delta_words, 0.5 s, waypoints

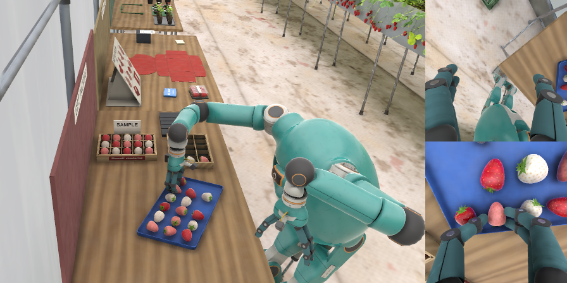R -59 995 1374, 0 100 0, -36 0 -93, 27, tips 0 -22 146, 12 21 147, -12 22 146. L 257 802 876, 0 100 0, -82 0 57, 126, tips 0 75 145, 12 -74 147, -12 -74 147. Camera 1027, 4 50 87, 100 -8 0

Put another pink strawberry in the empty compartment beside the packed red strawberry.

R left 1 up 33 away 11 ccw 1 close 15t500503499i500498499m500499500 L right 0 tipaway 0
